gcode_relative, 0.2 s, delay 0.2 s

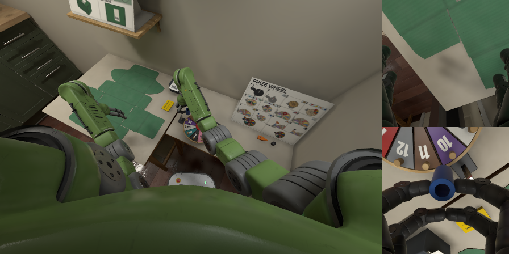R 534 68 121, 0 -1 -100, -51 86 -1, 20, tips 18 -21 131, 18 15 131, -18 7 128, -18 -7 128. L 399 486 146, 0 0 -100, 64 -77 0, 126, tips 18 74 147, 18 -74 147, -18 -74 147, -18 74 147. Base. Camera 95 7 792, 43 3 -90, 8 -100 0

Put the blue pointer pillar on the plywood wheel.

T1 G91 G1 X-1.2 Y5.7 Z-2.1 A0.0 B0.0 C0.0 S4.9
T1 M100 (thumb) -0.7 -1.0 -0.9
T1 M100 (ring) 0.0 -1.0 0.0
